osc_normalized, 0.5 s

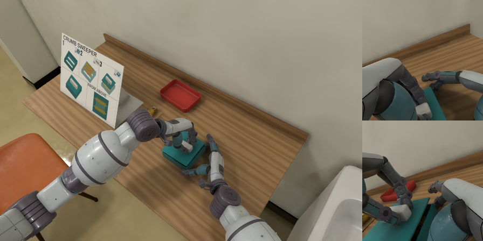R 721 -52 25, 26 82 -51, 96 -25 10, 119, tips 23 -11 151, 36 162 134, 6 130 153. L 736 -22 79, -8 -24 -97, -95 31 0, 17, tips 21 -38 153, 27 -76 154, 6 -76 154. Camera 238 -253 972, 54 27 -80, 34 -94 -8

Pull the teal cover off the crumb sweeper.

[0.000, -0.001, 0.000, 0.000, 0.000, 0.000, -1.00, 0.000, 0.000, 0.000, 0.000, 0.000, 0.000, 0.000, 0.000, 0.000, 0.018, 0.061, 0.140, 0.000, 0.000, 0.000, 0.95, -0.002, 0.006, 0.005, 0.004, 0.000, 0.000, 0.001, -0.006, 0.006]
